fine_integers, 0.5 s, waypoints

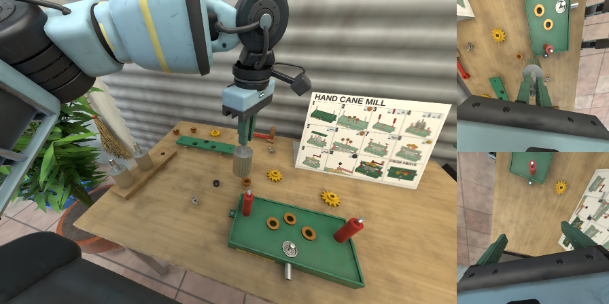R 491 -348 308, -1 -1 -100, 86 51 -1, 110. L 501 72 263, 0 1 -100, -93 37 0, 12. Base. Head 17 41. Camera 210 25 474, 72 22 -66, 29 -96 0
49066,-34847,30792,-15538,-27236,183,11000,50106,7208,26309,-17603,25936,51,1183,0,0,0,2989,7195

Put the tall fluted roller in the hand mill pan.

49045,-34880,30801,-15539,-27236,162,11000,46514,-5820,22248,-16182,26878,34,32,7,-1,-1,2984,7195
